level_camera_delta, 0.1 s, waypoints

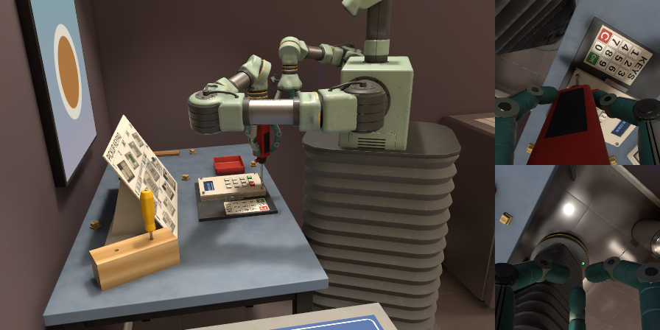R 153 397 1637, 0 100 0, 97 0 23, 20, tips 0 -18 133, 16 9 133, -15 9 133. L 27 416 1247, 3 100 -2, -41 0 -91, 40, tips 0 26 146, 29 -16 147, -22 -11 144. Base. Camera 1446, -1 35 94, 100 4 0

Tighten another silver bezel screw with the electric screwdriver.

R499500500500500500499i499499500m501499500 L500506501500502500485t499471485i466534474m538504479 B500501499
